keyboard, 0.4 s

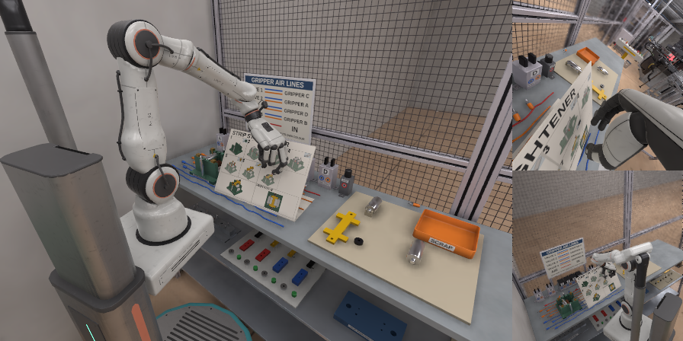R 49 452 920, -6 100 5, 75 8 -65, 39, tips 21 36 177, 34 97 178, 9 97 178, -14 57 94, -30 56 85. Base. Camera 640, -1 45 89, 100 2 0

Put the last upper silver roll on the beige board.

> a78 r12 w53 e1
